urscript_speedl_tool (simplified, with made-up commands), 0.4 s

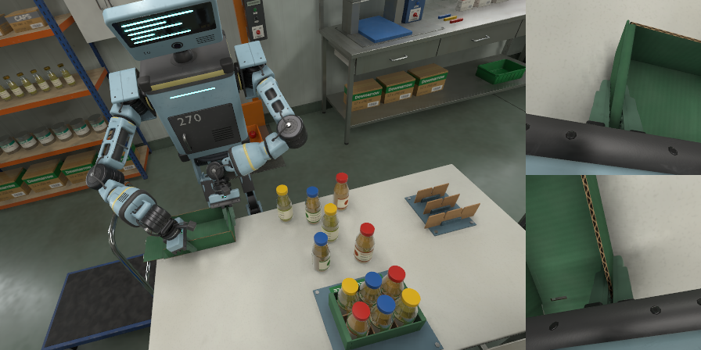R -386 850 564, 25 97 8, 18 3 -98, 2. L -249 841 653, 11 78 -61, -98 0 -18, 10. Base. Camera 878, -10 68 73, 99 15 0

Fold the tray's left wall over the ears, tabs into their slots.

right: speedl(in_tool([0.000, 0.000, 0.000, 0.00, 0.00, 0.00]), a=5)
right: rq_move(255)
left: speedl(in_tool([-0.025, 0.002, 0.045, 0.00, -0.24, -0.01]), a=5)
left: rq_move(237)
set_base([0.000, 0.000, 0.000])
